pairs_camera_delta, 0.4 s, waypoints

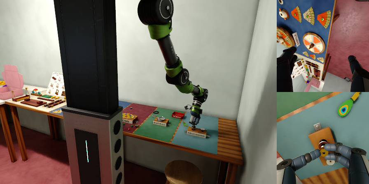R 400 238 1206, 0 96 30, 66 -22 71, 6, tips 0 -13 127, 12 11 129, -12 10 129. L -453 25 1291, -20 72 67, -41 56 -72, 126, tips 0 75 145, 12 -74 147, -12 -74 147. Base. Camera 1441, 0 -96 -29

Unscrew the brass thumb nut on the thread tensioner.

R: position x=+1 y=+0 z=+0 rotation rx=-0.7 ry=-54.9 rz=-16.3 grip=-6 thumb thumb_x=+0 thumb_y=+13 thumb_z=-8 index index_x=+0 index_y=-9 index_z=-5 middle middle_x=+0 middle_y=-9 middle_z=-4 | L: position x=+0 y=+0 z=+0 | base forward=+0 left=+0 turn_left=+0.0
